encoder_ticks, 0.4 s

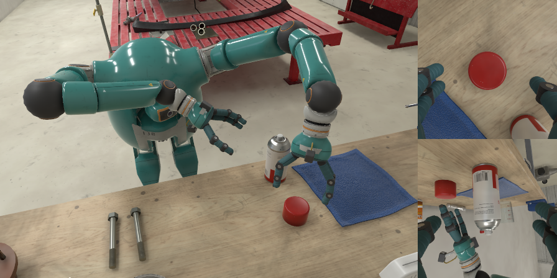R joints 130 36 -87 123 39 -51 -1, 407 205 132, 46 73 -50, -84 54 1, 112, tips 0 -65 145, 12 64 146, -12 64 146. L joints -43 144 61 71 -50 63 -114, 618 311 94, 27 -22 -94, -63 -78 0, 103, tips 0 61 146, 12 -59 147, -12 -60 147. Torso joints 410. Camera 1042 0 653, -77 15 -62, 24 97 -5
3528,2452,1061,3448,2486,1464,2034,112,0,-65,145,12,64,146,-12,64,146,1558,3683,2739,2852,1479,2762,756,103,0,61,146,12,-59,147,-12,-60,147,410

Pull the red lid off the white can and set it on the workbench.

3528,2452,1060,3447,2487,1464,2034,112,0,-65,145,12,64,146,-12,64,146,1615,3664,2738,2839,1485,2830,754,105,0,61,146,12,-60,147,-12,-61,147,410
